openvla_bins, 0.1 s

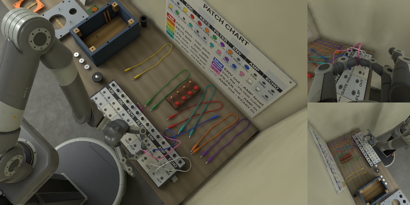R -41 194 1032, 80 58 13, -53 80 -28, 3, tips 0 -16 159, 30 94 176, 0 10 161, -30 95 176. Base. Camera 1184, -2 -32 -95

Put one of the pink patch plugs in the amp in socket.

128 134 134 128 128 128 0 128 128 128 128 128 128 128 128 128 128 128 128 128 128 128
